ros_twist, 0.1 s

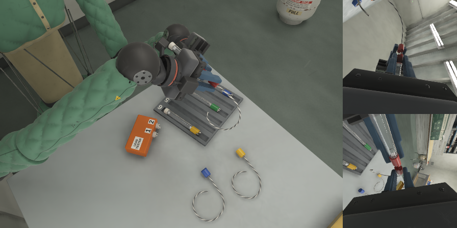R 858 208 223, 40 71 -58, 11 59 80, 18. L 811 224 215, 88 -37 28, 8 72 69, 17. Camera 1091 -120 746, -39 32 -86, 68 73 -4

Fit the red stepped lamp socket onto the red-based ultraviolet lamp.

right_twist: {linear: {x: -0.017, y: 0.001, z: 0.006}, angular: {x: 0.00, y: 0.00, z: 0.00}}
right_gripper: {position: 0.000}
left_twist: {linear: {x: 0.000, y: 0.000, z: 0.000}, angular: {x: 0.00, y: 0.00, z: 0.00}}
left_gripper: {position: 0.000}
